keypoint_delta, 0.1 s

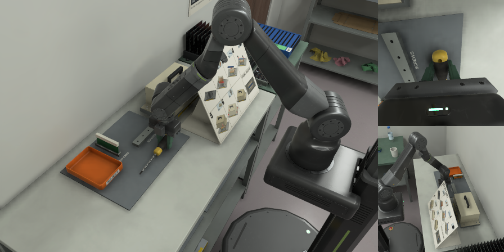R -45 908 887, 0 100 -2, 87 -1 -50, 32. Base. Camera 934, 4 68 74, 100 -5 0

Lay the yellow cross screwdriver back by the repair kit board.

R500506501505500499497500504 B500500500
